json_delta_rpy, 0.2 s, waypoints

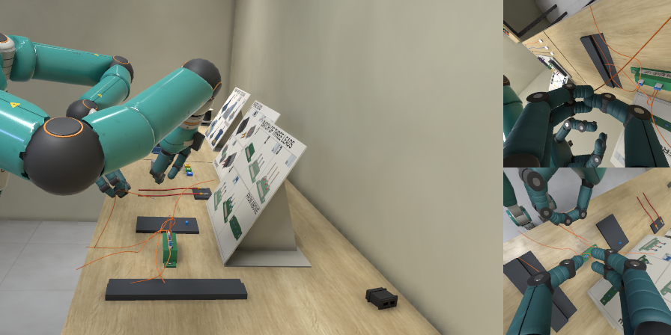R 454 -54 192, -20 53 -83, 52 77 37, 10, tips 0 -14 146, 12 14 147, -12 13 147. L 367 -52 148, 38 -76 -52, 52 64 -56, 0, tips 0 4 130, 12 0 130, -12 0 130. Base. Camera 421 -1020 435, 21 95 -22, 98 -19 9

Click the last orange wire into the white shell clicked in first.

{"right": {"position": {"x": 0.5, "y": 3.3, "z": 0.0}, "rotation": {"roll": -0.2, "pitch": 0.0, "yaw": -0.2}, "thumb": {"thumb_x": 0.0, "thumb_y": -0.3, "thumb_z": 0.1}, "index": {"index_x": 0.0, "index_y": -0.2, "index_z": 0.2}, "middle": {"middle_x": 0.0, "middle_y": 0.2, "middle_z": 0.1}}, "left": {"position": {"x": -4.5, "y": -8.6, "z": 8.0}, "rotation": {"roll": -4.1, "pitch": -5.3, "yaw": -4.0}, "thumb": {"thumb_x": 0.0, "thumb_y": -5.1, "thumb_z": -3.5}, "index": {"index_x": 0.0, "index_y": 3.6, "index_z": -2.3}, "middle": {"middle_x": 0.0, "middle_y": 2.7, "middle_z": -1.4}}, "base": {"forward": 0.2, "left": 0.1, "turn_left": 0.0}}
